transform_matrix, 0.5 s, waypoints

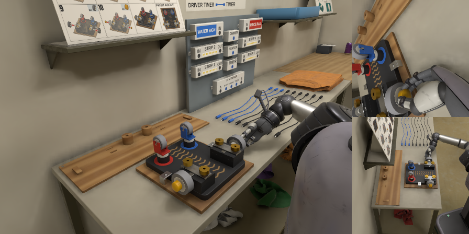R 259 -399 51, 37 93 -2, 46 -19 -87, 14, tips 14 24 104, 20 49 105, 7 54 104, -8 36 47. Base. Camera 154 268 426, 40 -82 -40, -91 -42 -5
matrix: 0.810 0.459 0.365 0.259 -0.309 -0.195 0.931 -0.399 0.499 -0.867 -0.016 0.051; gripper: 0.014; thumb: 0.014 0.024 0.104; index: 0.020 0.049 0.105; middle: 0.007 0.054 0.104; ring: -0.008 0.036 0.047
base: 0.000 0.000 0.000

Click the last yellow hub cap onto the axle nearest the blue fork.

matrix: 0.813 0.458 0.360 0.257 -0.304 -0.193 0.933 -0.403 0.497 -0.868 -0.017 0.051; gripper: 0.001; thumb: 0.014 0.050 0.093; index: 0.018 0.040 0.101; middle: 0.004 0.039 0.098
